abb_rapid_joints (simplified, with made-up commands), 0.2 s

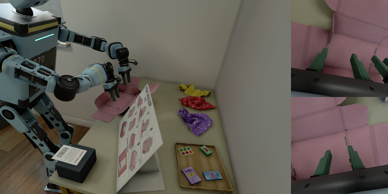R joints 78 2 -81 80 42 -91 93, 499 43 70, 31 -7 -95, -31 -95 -4, 40. L joints 79 38 -69 92 66 -81 33, 549 189 119, 19 -15 -97, -30 -95 9, 55. Torso joints 482. Base. Camera 706 -896 652, -1 86 -51, 100 5 7
T_ROB_R: MoveAbsJ [77.8,1.9,-81.3,79.9,42.4,-91.1,93.5], v10, fine, tool0;
T_ROB_R: g_MoveTo 39.6;
T_ROB_L: MoveAbsJ [79.0,37.8,-68.7,92.0,66.4,-80.9,32.5], v10, fine, tool0;
T_ROB_L: g_MoveTo 55.1;
Set_torso [482.3];
Set_base [0.0,0.0,0.0];

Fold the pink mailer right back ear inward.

T_ROB_R: MoveAbsJ [78.0,12.0,-81.5,94.0,42.0,-91.8,95.1], v300, fine, tool0;
T_ROB_R: g_MoveTo 6.8;
T_ROB_L: MoveAbsJ [76.1,32.7,-72.5,85.3,60.5,-77.9,32.5], v300, fine, tool0;
T_ROB_L: g_MoveTo 52.6;
Set_base [-0.2,0.0,0.0];
